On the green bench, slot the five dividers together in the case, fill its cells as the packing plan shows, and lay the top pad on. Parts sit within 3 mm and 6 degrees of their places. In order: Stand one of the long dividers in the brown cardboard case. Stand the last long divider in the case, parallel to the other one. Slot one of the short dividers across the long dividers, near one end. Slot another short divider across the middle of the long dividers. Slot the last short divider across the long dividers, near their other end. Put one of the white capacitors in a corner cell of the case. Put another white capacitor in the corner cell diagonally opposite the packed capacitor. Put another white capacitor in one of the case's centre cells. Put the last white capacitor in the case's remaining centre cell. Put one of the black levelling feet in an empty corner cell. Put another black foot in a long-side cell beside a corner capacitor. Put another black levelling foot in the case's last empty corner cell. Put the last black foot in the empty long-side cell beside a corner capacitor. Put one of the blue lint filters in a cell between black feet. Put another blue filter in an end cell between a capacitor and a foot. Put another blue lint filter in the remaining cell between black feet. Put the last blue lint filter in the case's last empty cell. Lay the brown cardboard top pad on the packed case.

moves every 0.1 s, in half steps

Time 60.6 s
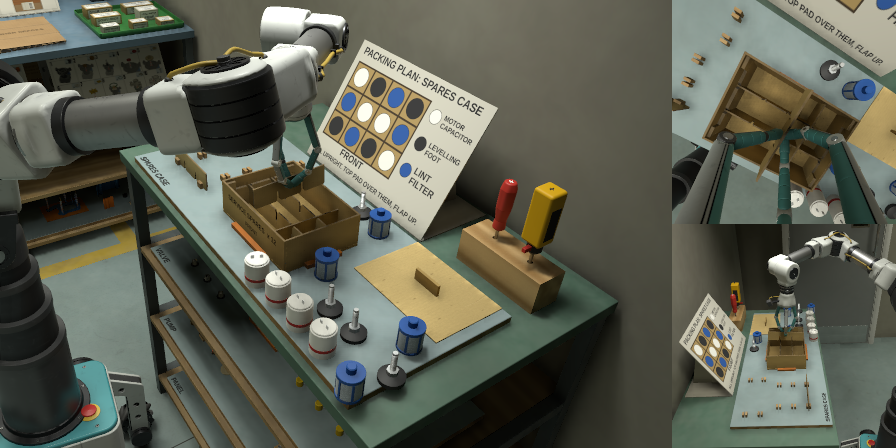C536 R493662512505600503558500418000t500493698i504503698m496503699e478581422

R494502500499500501500
R499504501497500506500
R501506504494500508500
R503506506494500508500
R500506503
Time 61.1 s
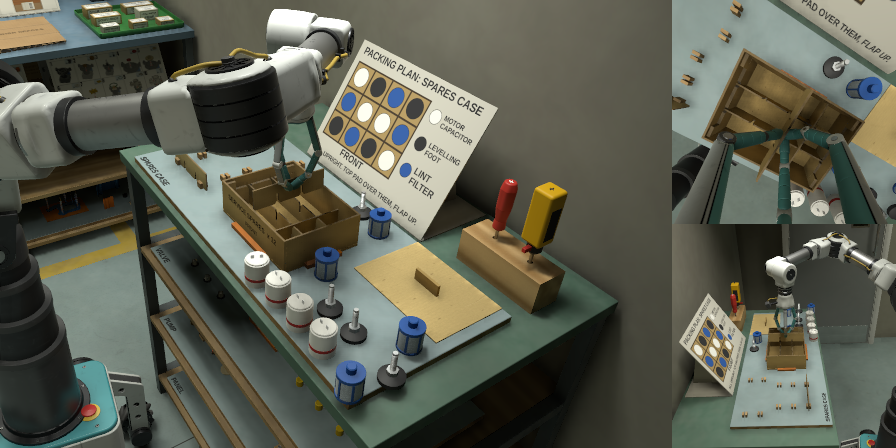C536 R493664512501600501558500418000t500493698i504503698m496503699e479582424

R499506501
R497508500
R499506501
R499504501
R497502500
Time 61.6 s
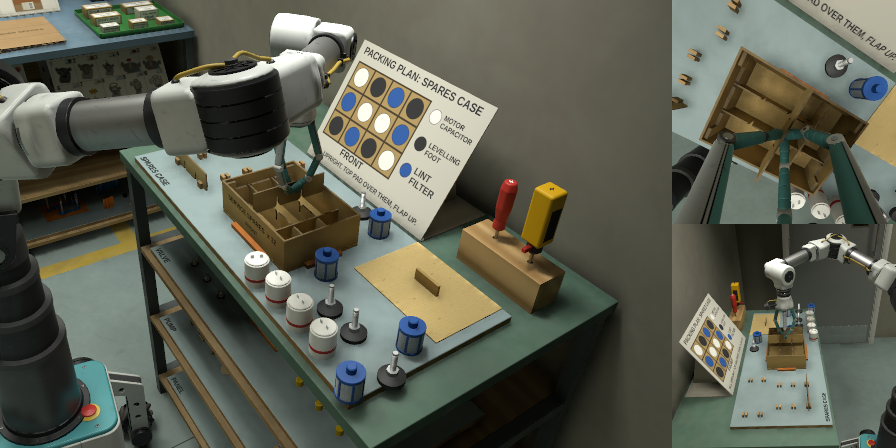C536 R493665512500600500558500418000t500493698i504503698m496503699e480583425

hold
hold
hold
R497504503
R497510503
R497522503
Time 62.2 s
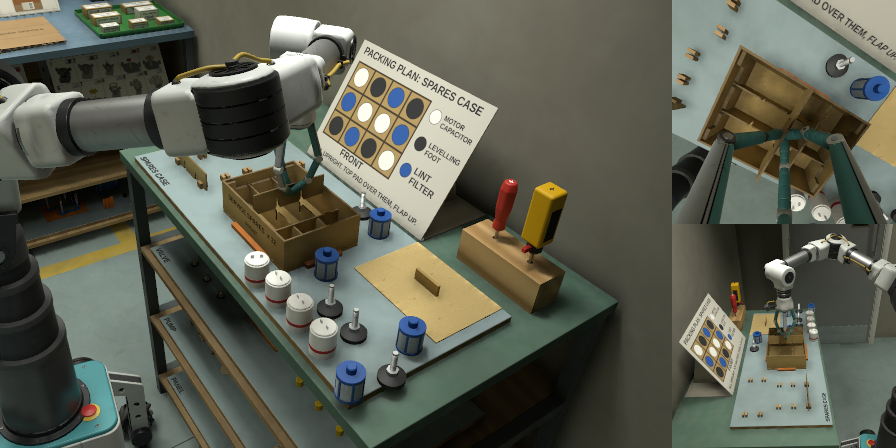C536 R493667512500600500558500418000t500493698i504503698m496503699e480584425

R497532500
R497550500
R497560500
R497552500
R497532503
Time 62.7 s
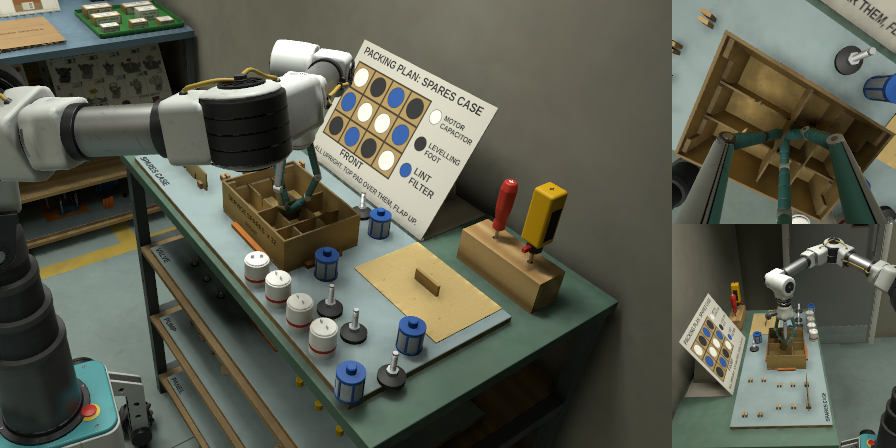C536 R493678512500600500558500418000t500493698i504503698m496503699e481589425

R499514501
hold
R497500500
hold
hold
Rt500508497i490494496m509494496
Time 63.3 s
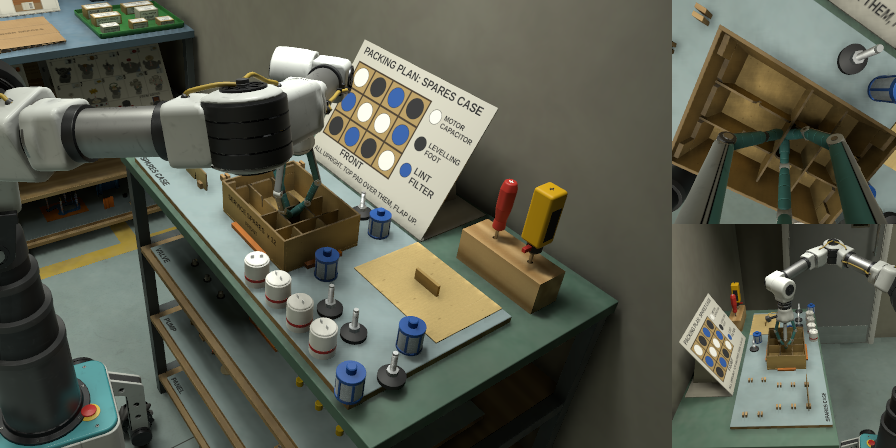C536 R493679512500600500558500418000t500493698i504503698m496503699e482590426

Rt500499500i499500500m500500501
Ri501500500m499500500
Rt500499500i501501500m499501500
Rt500499500i502501500m499501499
Rt500498500i503501500m498501500
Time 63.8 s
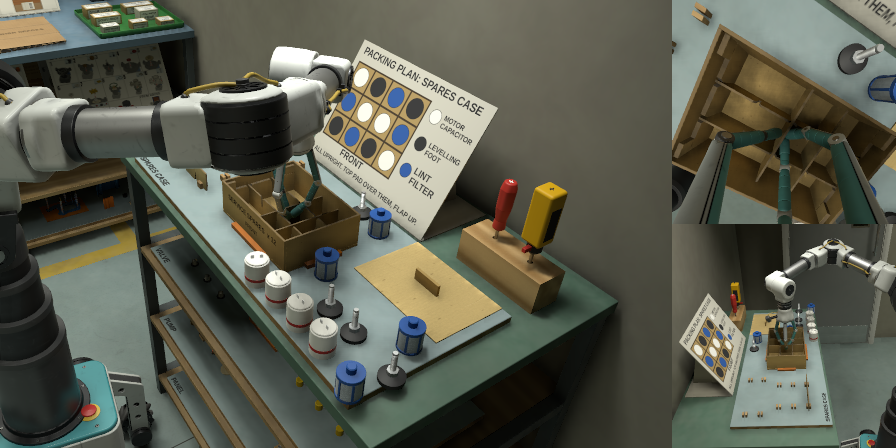C536 R493679512501600500558500418004t500490699i505505699m494505699e482590426

Rt500498500
Ri504501501m499500500
R499482501t500501500i504501501
R499454501i505502501
R496422504500502500500e490462498
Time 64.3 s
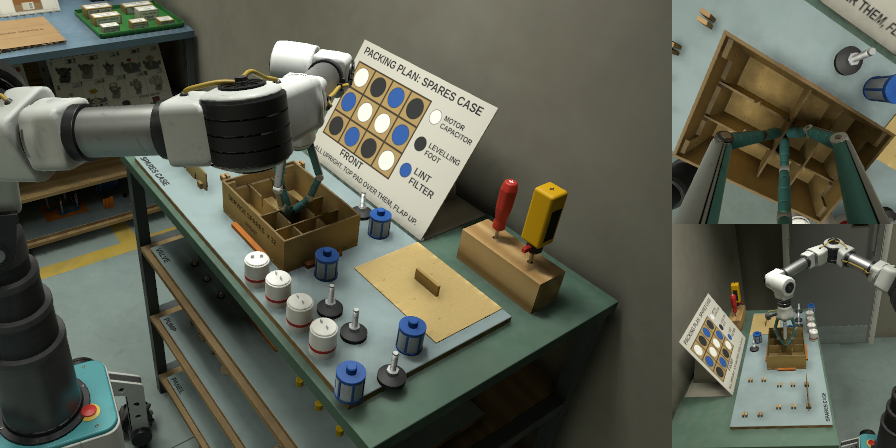C536 R493675512500600500558500418007t500490699i510506699m493505699e481589425

R487400507499506501500t500499500m497501500
R476410518497516500500
R458444532500528500500t500498500m497501500
R446478541500538500500t500494500i505502500m494503500
R441496546500544500500
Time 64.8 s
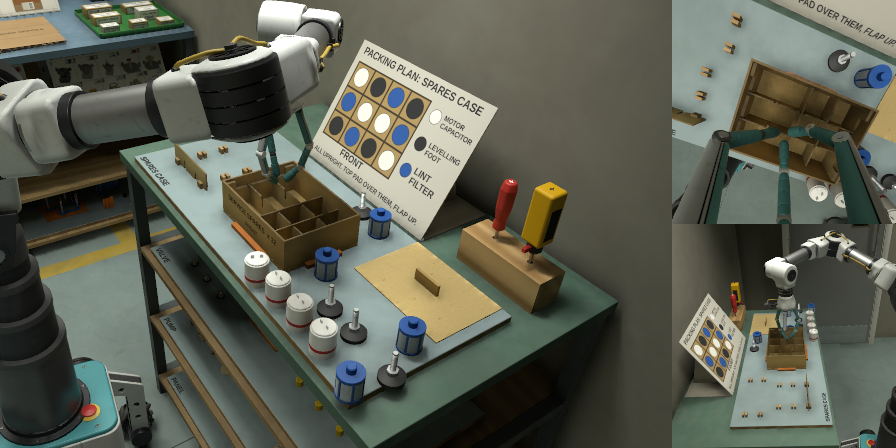C536 R486662518500600500542500409017t500485699i513507699m487507699e480580429

R440500547500546500500t500496501
R440502547500546500500e501484547
R438502546500546500500e499482545
R438502546500546500500e498482547
R438502546500544500500e498486549
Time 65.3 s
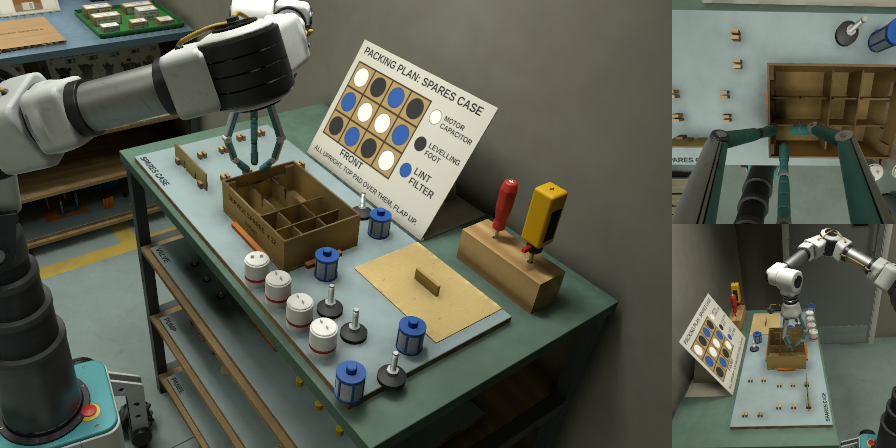C536 R473663528500600499507499400022t500483700i515508699m485509699e480576440

R440502547500544500500e496484548
R440500547501544501500
R438500546501546501500
R438502546501546501500
R440502547500546500500
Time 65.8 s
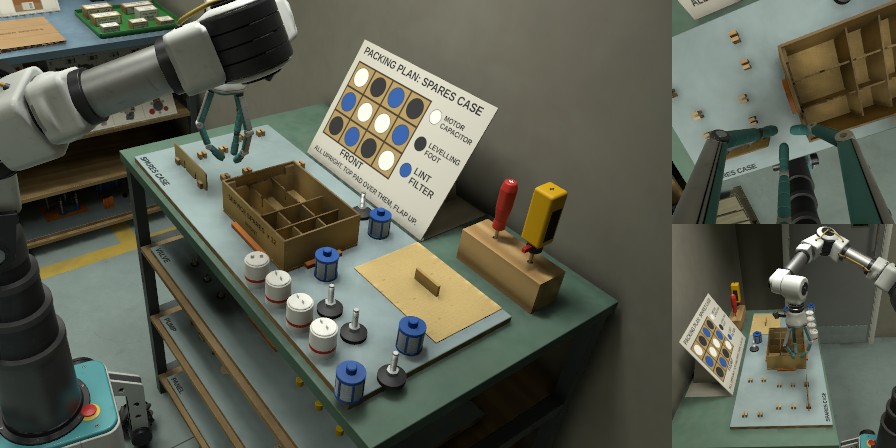C536 R460663538500600500472500404022t500483700i515508699m485509699e478572453

R440502547500546500500
R440500547500546500500
R440502544500544500500
R440502544500544500500e481482555
R440502547501544501500e476480556
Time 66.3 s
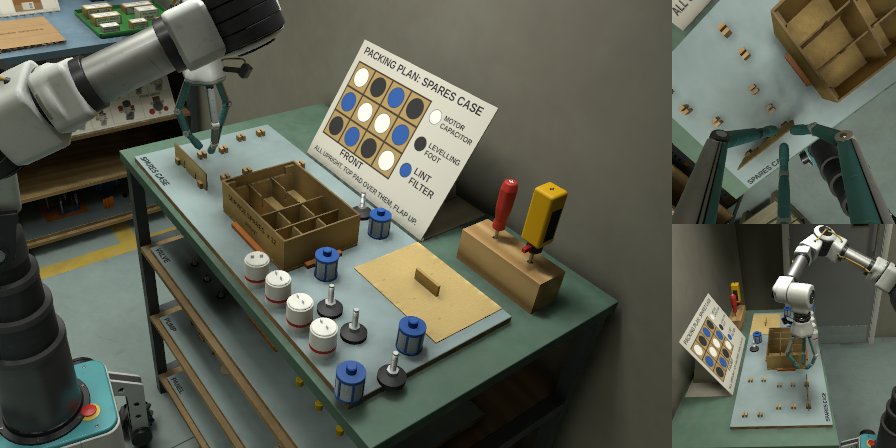C536 R447664548500600499441499420022t500483700i515508699m485509699e474568466

R440500547501546501500e474480556
R441508546500544500500e478490555
R446520541500540500500e479498556
R458532532500530500500
R474540517500518500500
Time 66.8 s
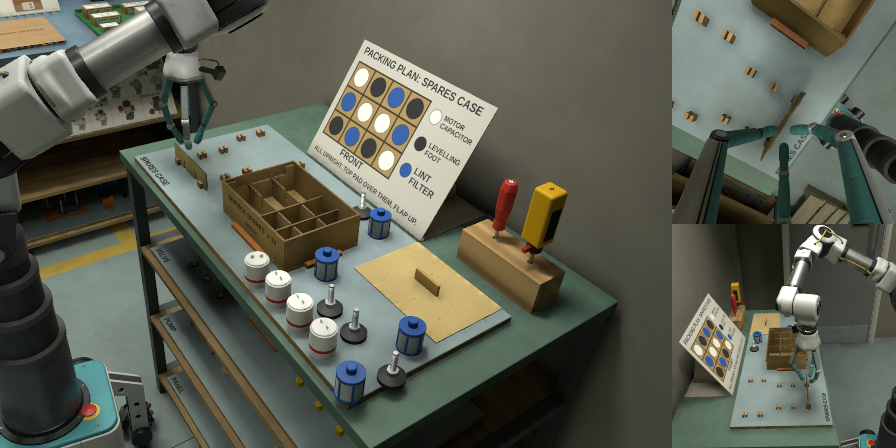C536 R435668558499600499419499441022t500483700i515508699m485509699e469565480

R489534505
R496520501
hold
hold
R497500500
hold
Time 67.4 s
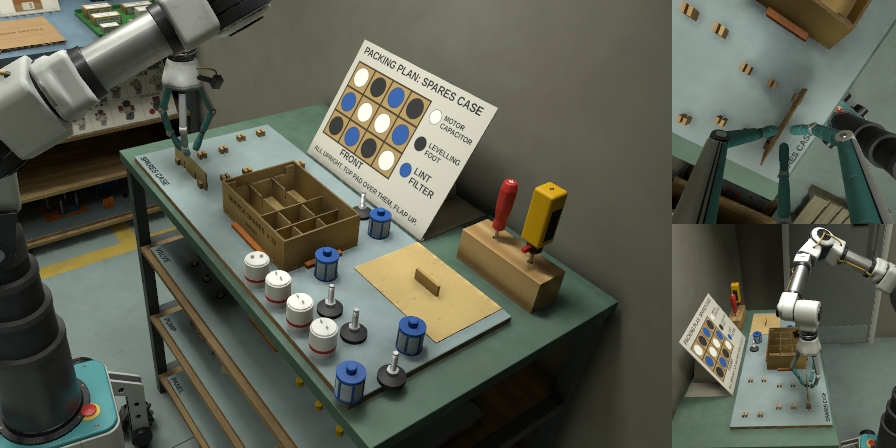C536 R435672558499600500418499442022t500483700i515508699m485509699e469567482

hold
hold
R497512503501502499500
R497526503
R497536503
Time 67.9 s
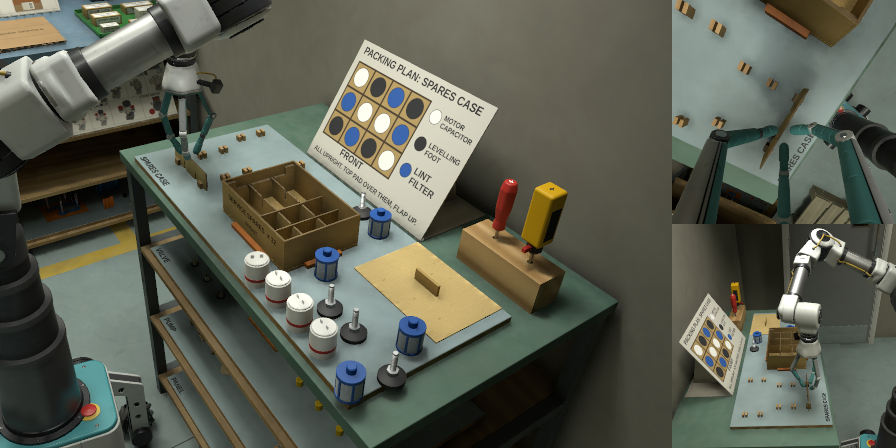C536 R435675558500600500418500443022t500483700i515508699m485509699e469568483

R499536501t500503500i498499501m502499501
R499528501t500506500i496498501m504498501
R497518500i496498500m504498500
Rt500506500i494497500m505497500
R496504501t500506500i495497500m505497500
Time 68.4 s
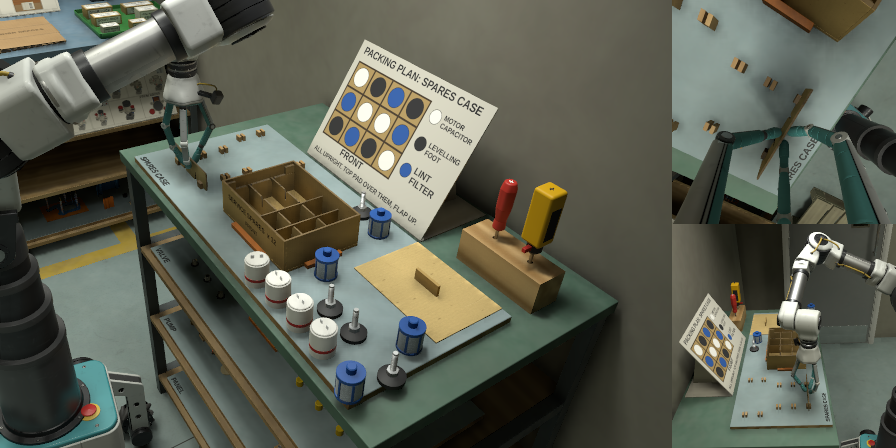C536 R435680558500600500418500443009t500490700i510506700m490506700e470571484

Rt500506500i495497500m505497500
R499500501t500501500i499499500m505497500
Ri499499499m506496499
Rt500504499i497498499m503498499
Rt500510496i489493495m509494495
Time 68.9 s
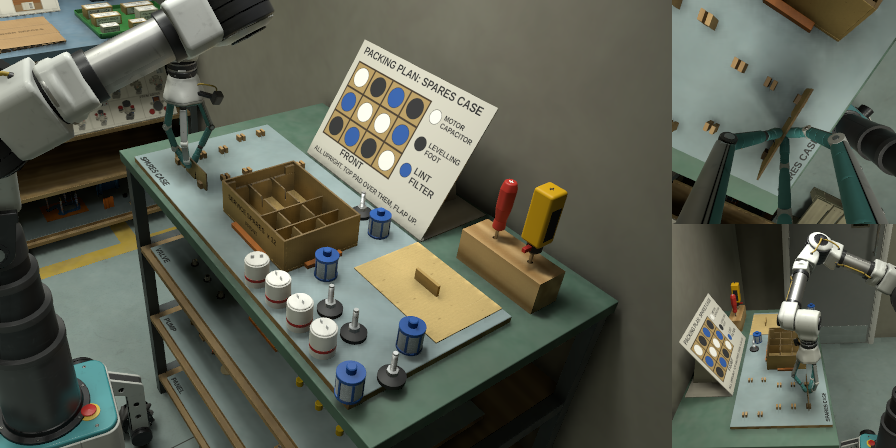C536 R435680558500600500418500443003t500492700i507505700m494505700e470571485

Rt500516494i482489492m516490492
Rt500518493i479487490m521486489
hold
Rt500517493i481487491m519486490
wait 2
R497470500
R497438500
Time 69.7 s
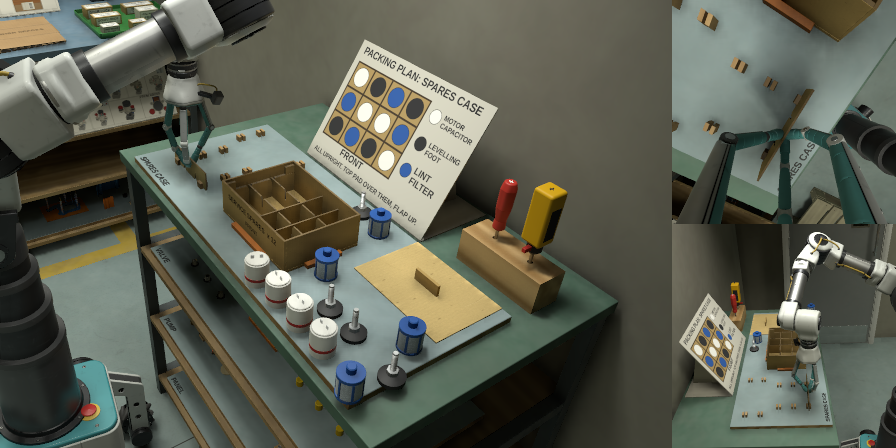C536 R435680558500600500418500443000t500494699i505504699m496504699e469571484

R497404500500498500500
R501392496500494500500
R517406489499482499500
R532432478499470499500
R544464471499460499500e515498452
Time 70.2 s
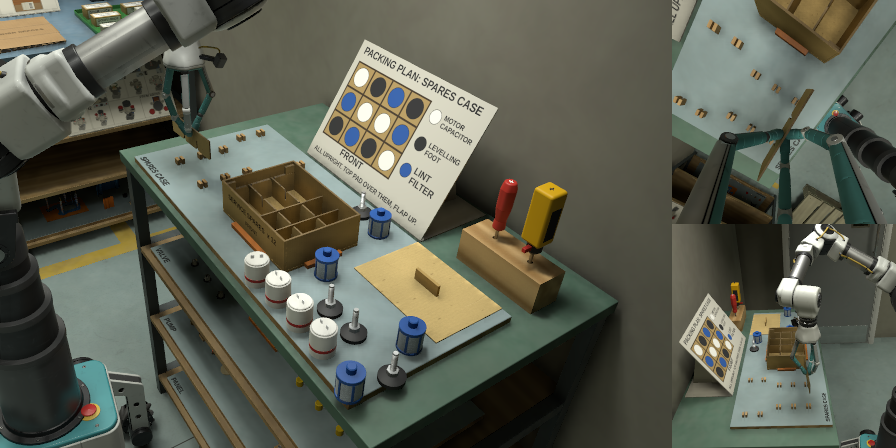C536 R438660556500600500424500435000t500494699i505504699m496504699e469563476

R547484468500456497500e521508449
R549494467500456497500e522516454
R547496468499456496500e523518452
R549498467497456497500e521518455
R547500468497454497500
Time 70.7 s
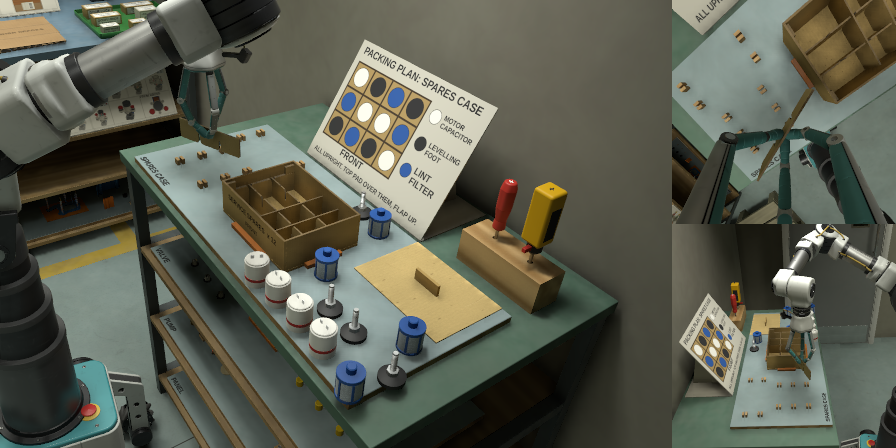C536 R449658549502600501450502413000t500494699i505504699m496504699e473565465

R547498468499456499500
R547496468500456497500
R549496467500456497500
R549498467499454496500
R547498468499454496500
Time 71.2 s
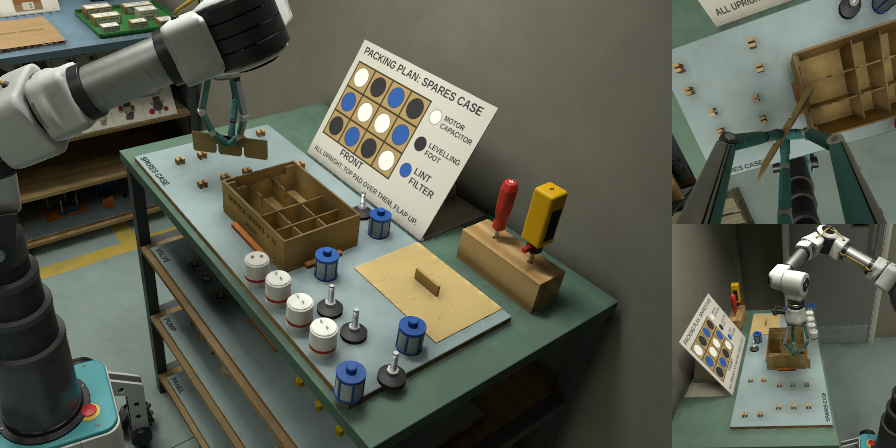C536 R461658541503600501483502401000t500494699i505504699m496504699e477570455

R547496468500456497500i482486490m518485490
R547496468500456497500
R549498467500456497500
R547498468499454496500
R547496468497456497500e504512458
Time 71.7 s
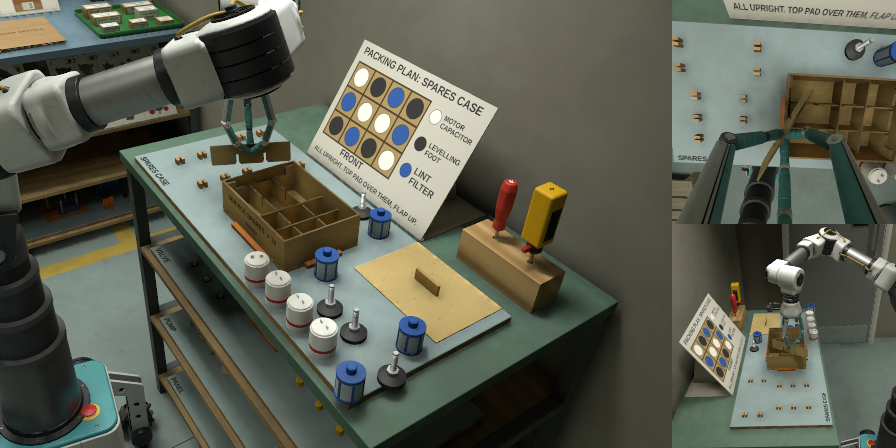C536 R472657534504600503518502402000t500493699i504504699m496504699e479574444

R547496468499456499500
R547496468499456499500
R547498468500456497500
R542500471500460497500
R532506478500470497500
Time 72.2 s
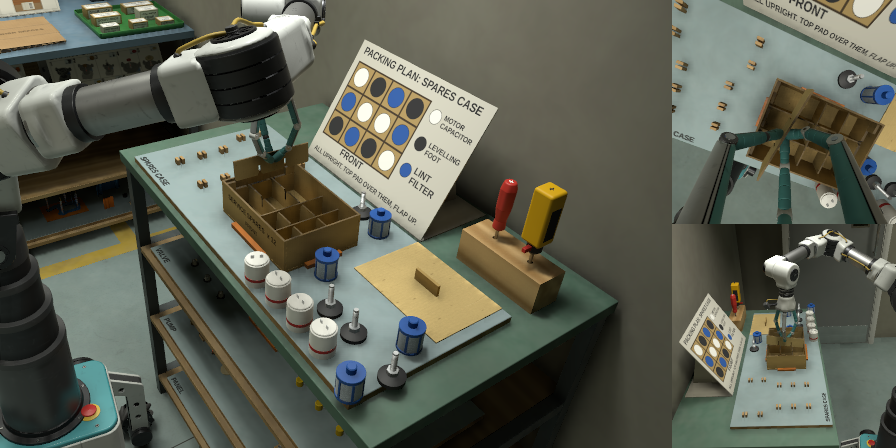C536 R484657527505600504550501413000t500493699i504504699m496504699e480578435

R520510486499480499500
R509508494
R501504499499496499500
hold
hold
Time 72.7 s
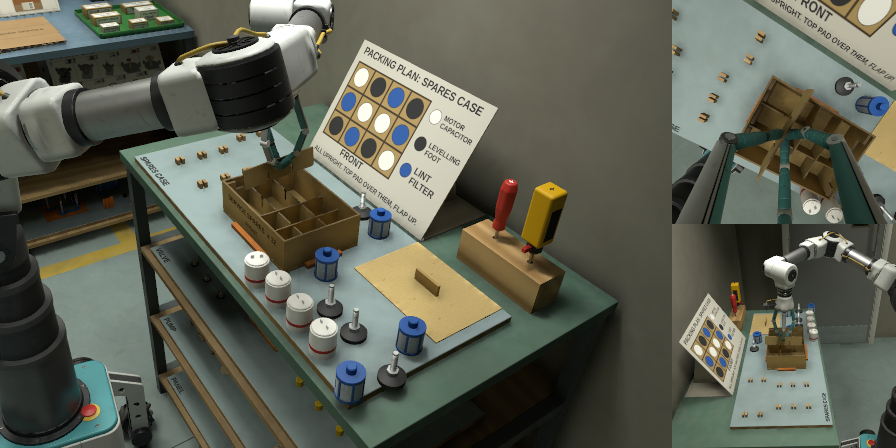C536 R487659525505600504558500418000t500493699i504504699m496504699e480579434

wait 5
R497496503
hold
hold
hold
R497498500
hold
hold
R492504497
R486510494500498500500
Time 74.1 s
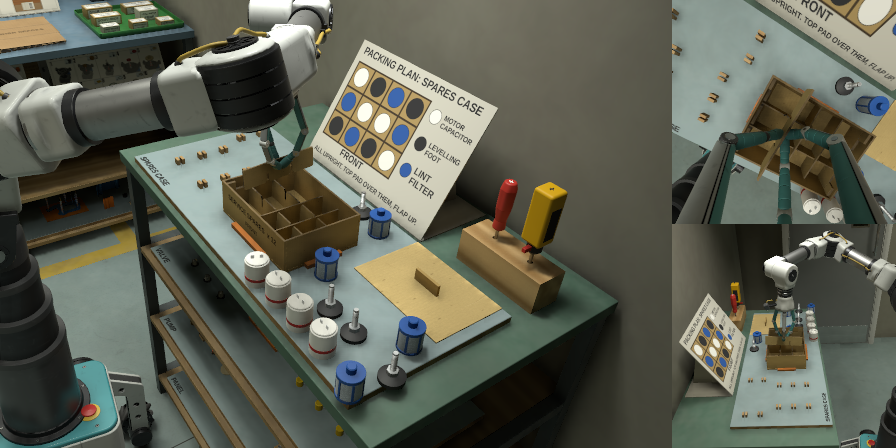C536 R486659524505600504558500418000t500493699i504504699m496504699e480579434

R485516493
R489514494
R490510496
R492504497
R494504500499500504500t499517493i483487491m517485490
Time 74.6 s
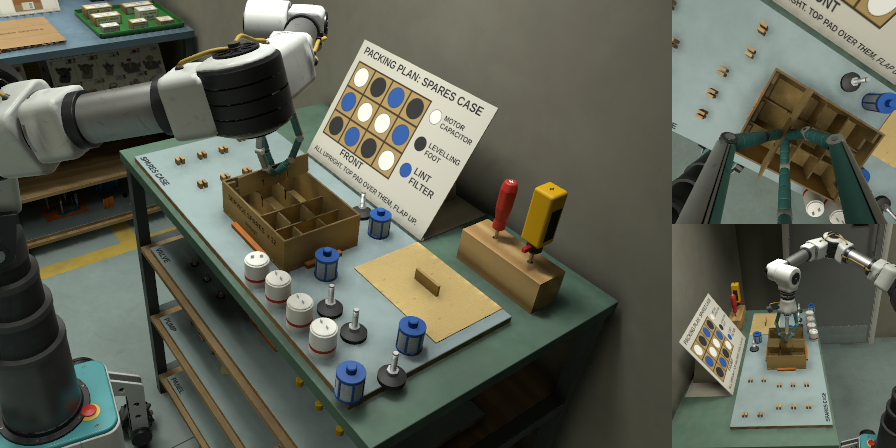C536 R484662523505600504558500419000t500493699i504504699m496504699e480581432

R499504501496500507500
R501506504494500508500
R503506506494500508500
R500506503
R499506501
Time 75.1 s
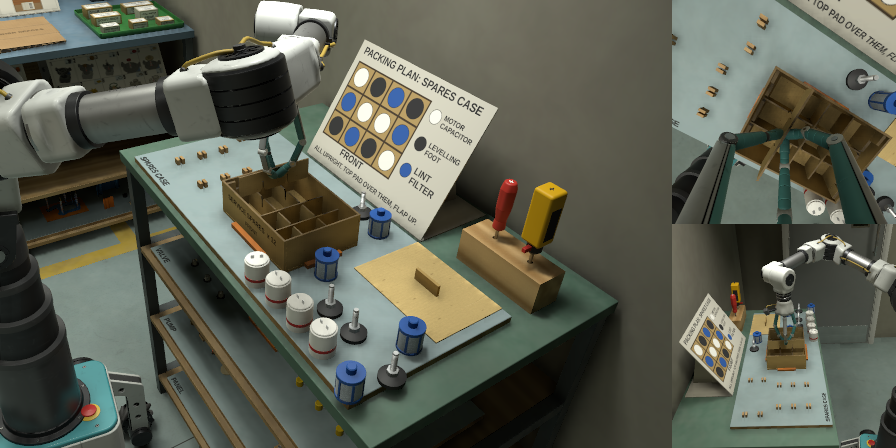C536 R484664523499600500558501419000t500493699i505504699m496504699e481582435

R499506501
R499506501
R499506501t499518493
Rt499518493i484487491
Rt499518493
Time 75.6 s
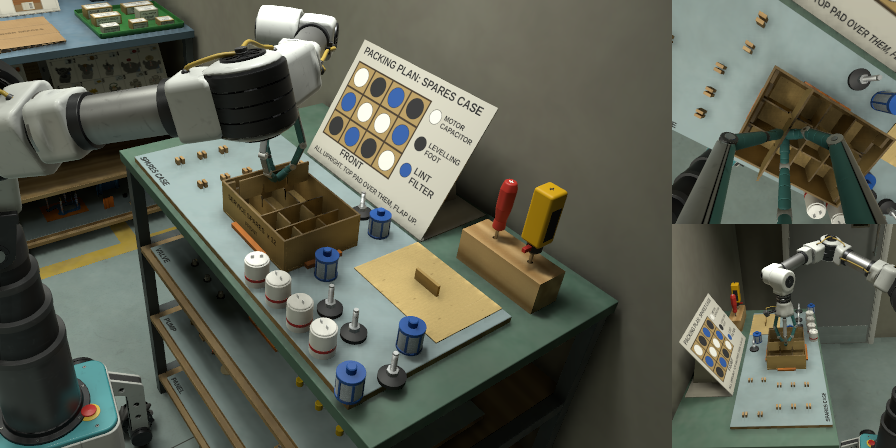C536 R485666523499600500558501419000t500493699i505504699m496504699e482583435

Rt499518493
Rt499518493
Rt499518493
Rt499518493
R496498501t499518493
R496504501t499518493
R496510501499502499500t499518493
R496522501t499518493e501504507
R496532501t499518493m516485491
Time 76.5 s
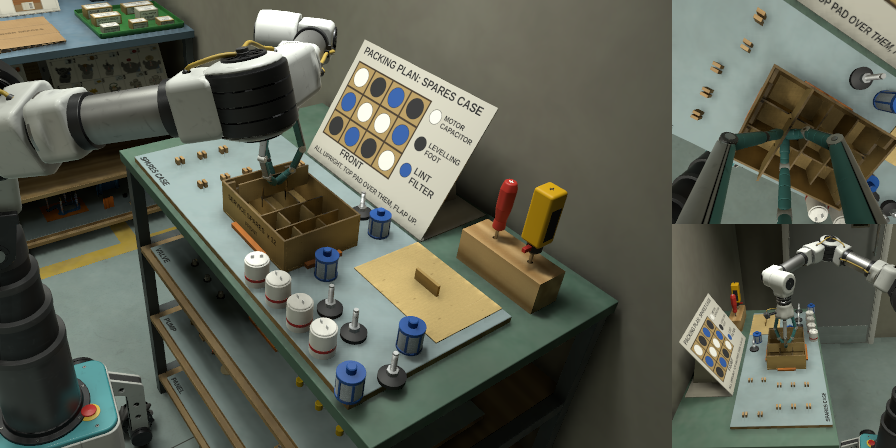C536 R484668523500600499557500418000t500493699i505504699m496504699e482584435

R497550500t499518493
R499560501t499518493
R497552500i481488490m519488490
R499534501
R496514501
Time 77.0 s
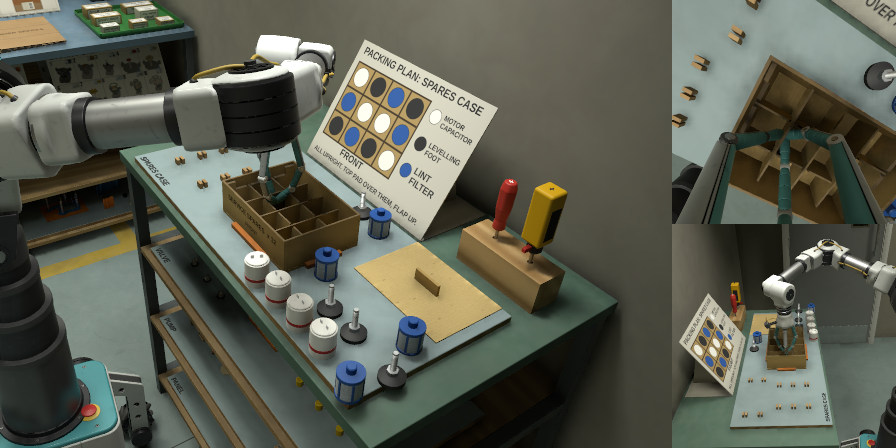C536 R485679523500600499557500418000t500494699i504504699m496504699e483588437

hold
hold
hold
Rt500513495i486490493m514490493
Rt500504498i495497498m505497498
Rt500499500i501500500m499500500
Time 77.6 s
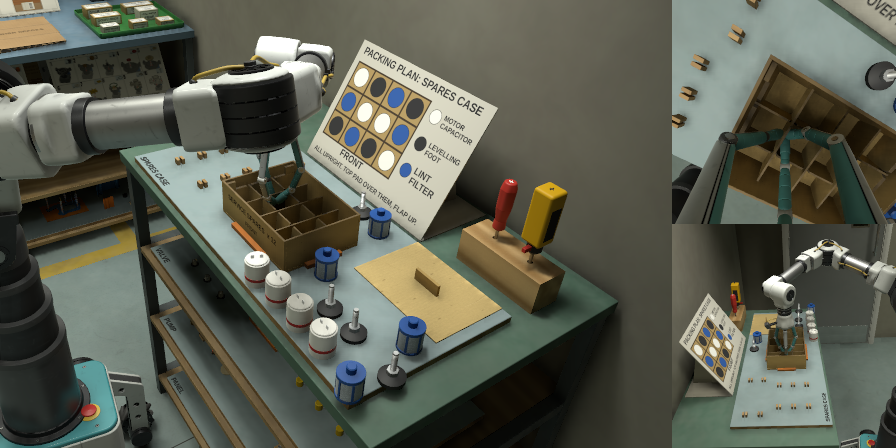C536 R484679523500600500557500418001t500493699i505505699m496505699e483589437

Rt500499500i501500500m499501500
Rt500499500i501501500m499501500
Rt500498500i502501500m498501500
Rt500496500i504502500m497501500
Rm496501500
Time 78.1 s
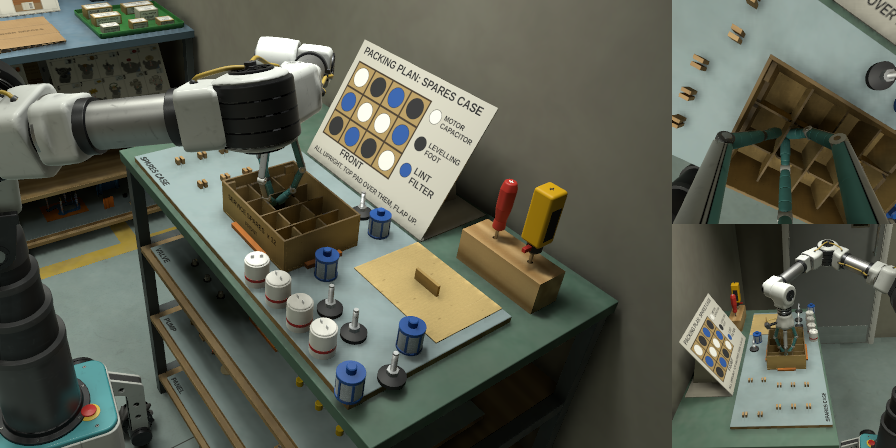C536 R484679523500600500557500418007t500488699i507506699m494506699e483589437

Ri504502500m496502500
Ri505502500m495502500
R497492500t500501500
R497466500i505501501m495502501
R497436497m495501502
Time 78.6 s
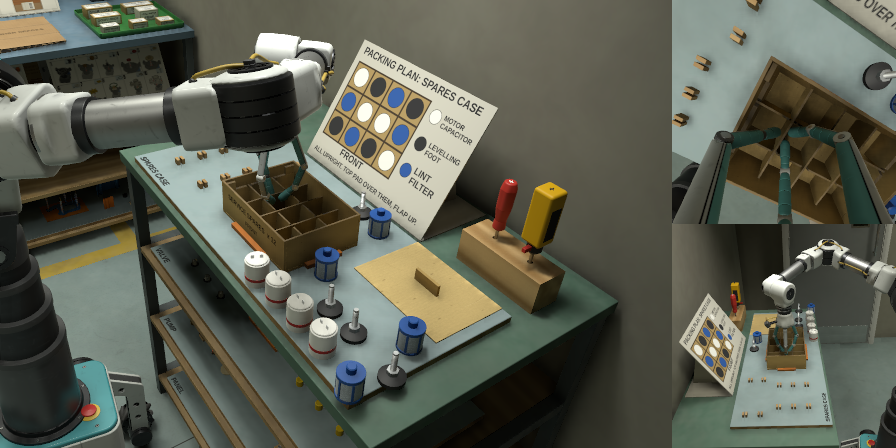C536 R485676523500600500557500418013t500488699i512508699m489508699e483588436

R497410486500504500500i500500501m498500501e486458474
R495404466500510500500t500499500i499499501m500499500e482458459
R491430431500522500500
R489468397500534500500t500496500i502501500m498500500
R490496374500540500500t500491500i507504500m493503500
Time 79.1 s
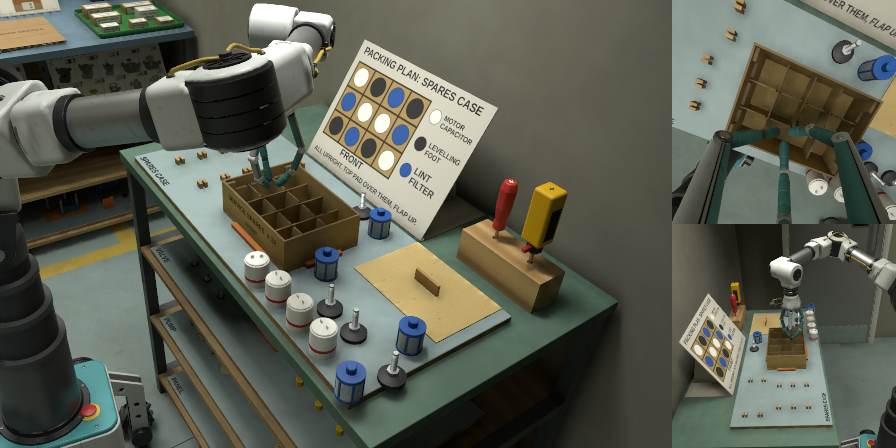C536 R484662510500600500544500410016t500485699i512508699m487508699e479581424

R490504368500542500500t500486500i512507500m488506500
R487506368497542500500t500484500i515508500m486508500e453524373
R485506370497542500500t500488500m489506500e444528376
R487506377497540500500e438530381
R487506385499536501500i502501500
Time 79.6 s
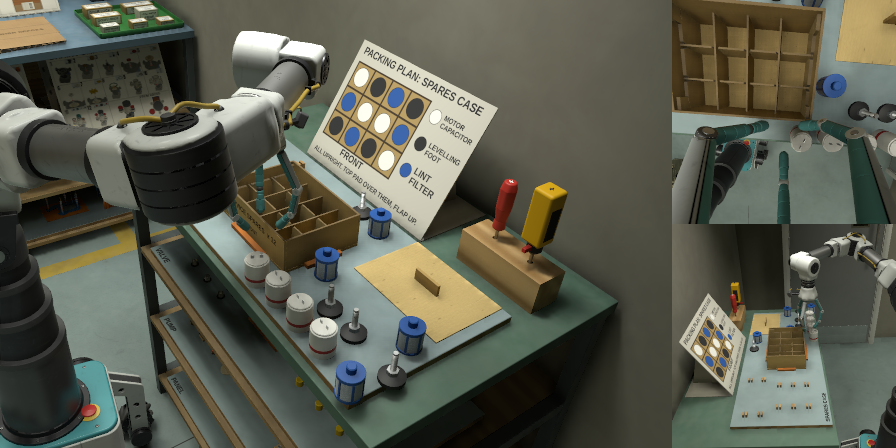C536 R482664480501600500514500401053t500467700i528516700m471516699e468587395

R490514415499528501500
R494522450
R496520479497508500500
R497510494
hold
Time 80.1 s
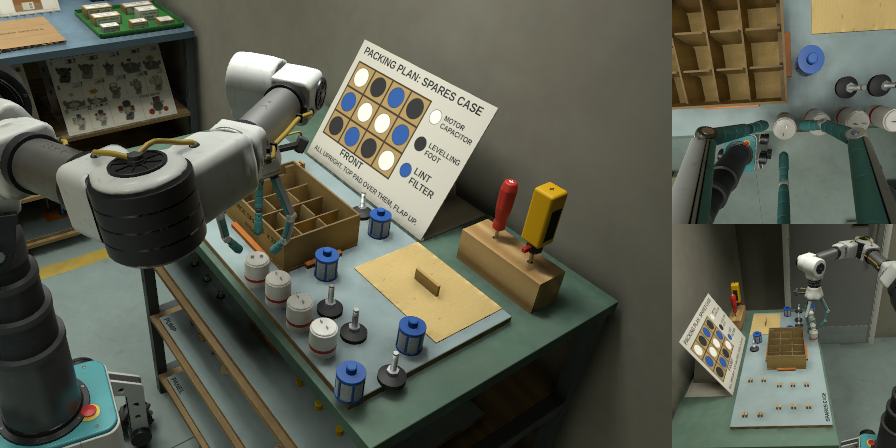C536 R481668471500600500503500400054t500466700i528516700m471516699e461592385

hold
hold
R499512499
R499526499
R497536497501500501500
R497536500
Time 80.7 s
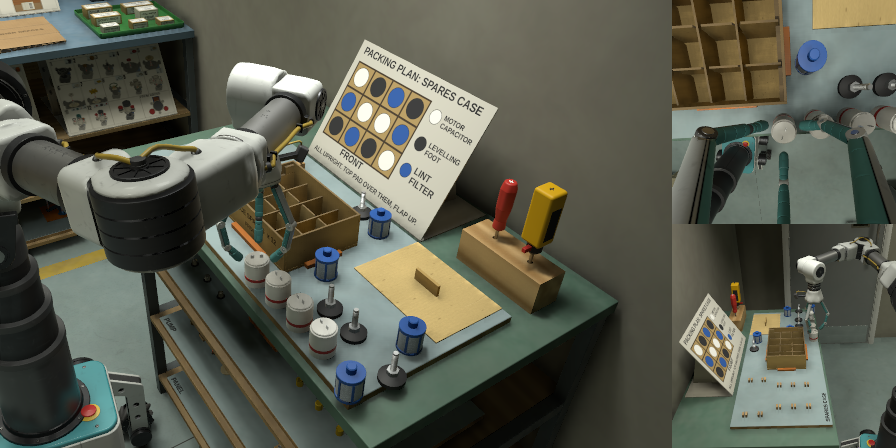C536 R481672470500600500503500400054t500466700i528516700m471516699e461593384

R497530500
R496520501t500503500i497499500m503499500
R497510503t500509500i493496500m507496500
R499504501t500503500i499499500m501500500
Rt500505499i493496499m507496499
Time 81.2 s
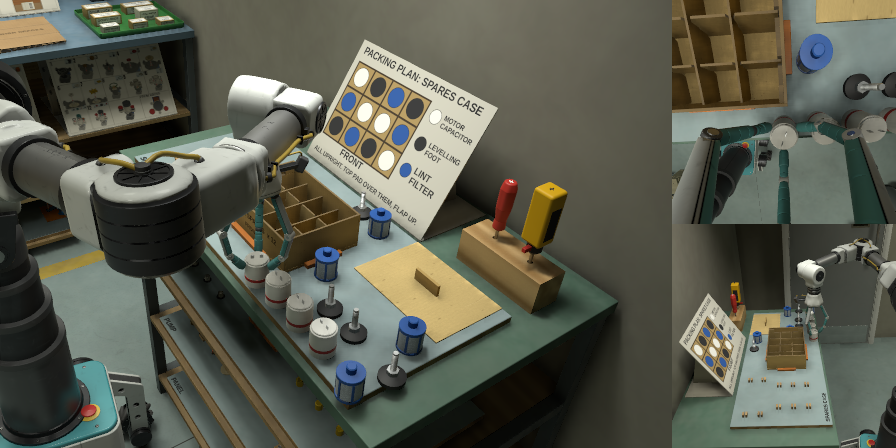C536 R481676470500600500503500400044t500472700i525514700m475515700e462595384

Rt500509498i488493497m512493497
Rt500514497i482490495m518490495
Rt500512497i485491495
hold
R496492501
R496470501
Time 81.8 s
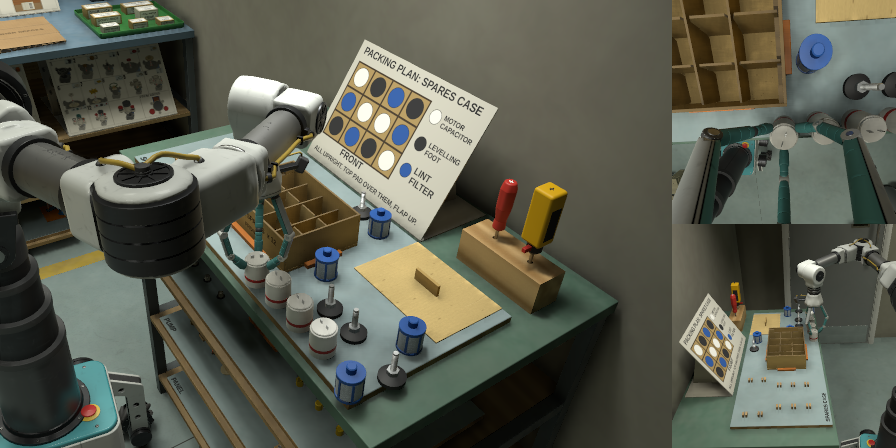C536 R481676470500600500503500400038t500475699i522512699m477513699e462595384

R497440503i485492495
R497408506e492472497
R500392514e497462506
R503402544501504499500
R509428575504506499500
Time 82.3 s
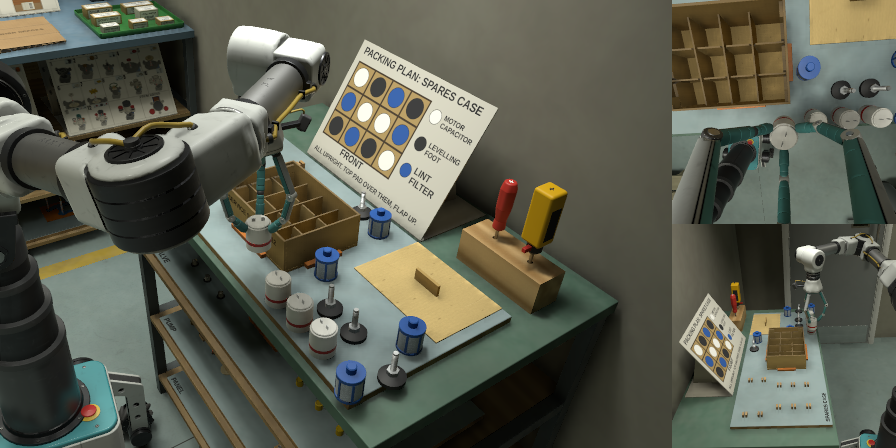C536 R481657474500600501502501400038t500475699i522513699m477513699e462589386

R514458604504508499500
R515480616506508500500
R516490621507510499500e545472590
R516494621509510497500e538474588
R515494619509510497500e534478590
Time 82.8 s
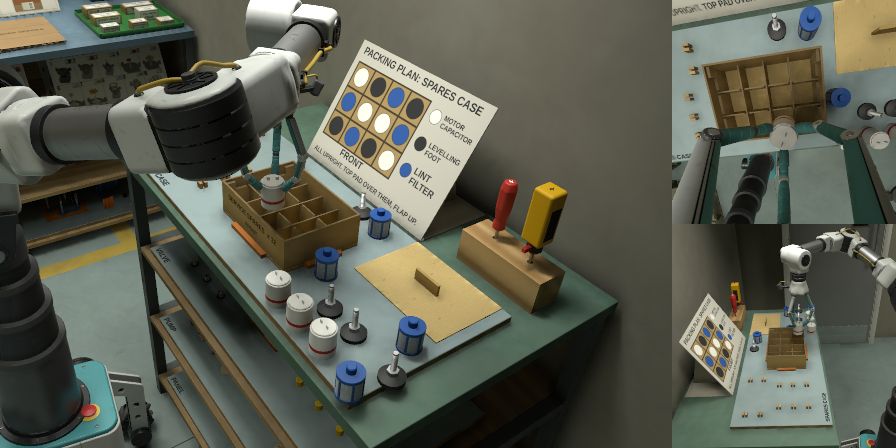C536 R486653500501600505495505400038t500475699i522513699m477513699e472580407

R515494619507508499500e532486591
R516494621508508500500e528488592
R515496619509510497500
R515496613509510497500
R512498605509508497500
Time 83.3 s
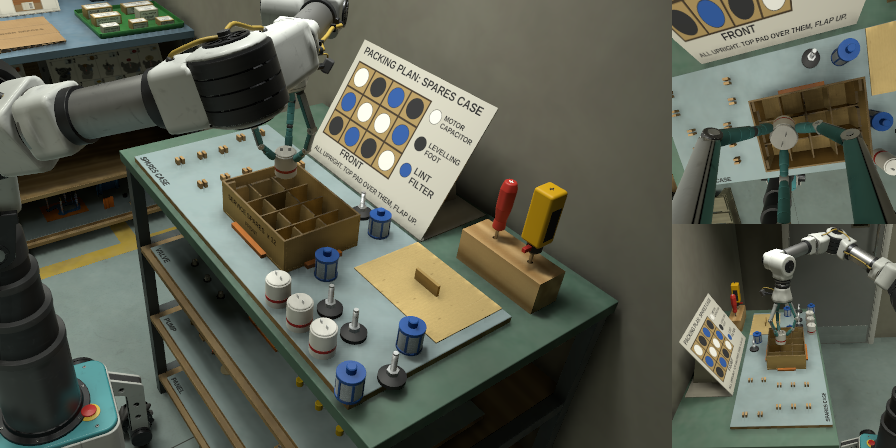C536 R490653527502599510488511401038t500475699i522513699m477513699e479576429

R510508577507506499500
R505516548
R500514520
R498506507
hold
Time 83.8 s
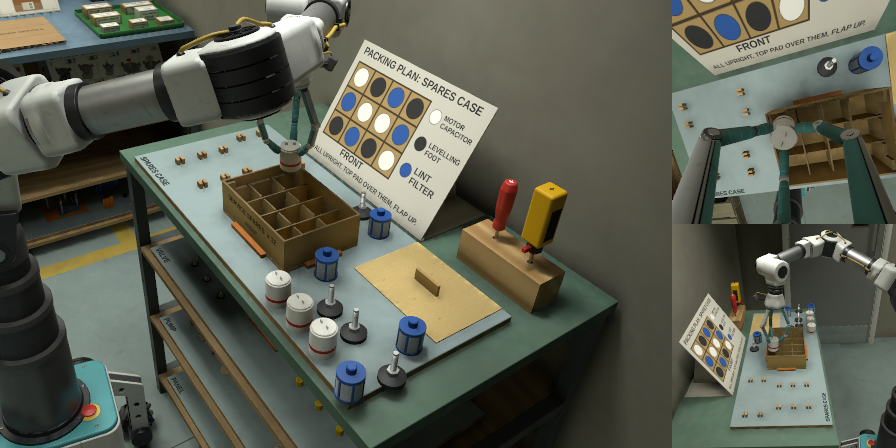C536 R491655536502599513486513402038t500475699i522513699m477513699e480578438

hold
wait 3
Ri484493495
hold
hold
R499516501
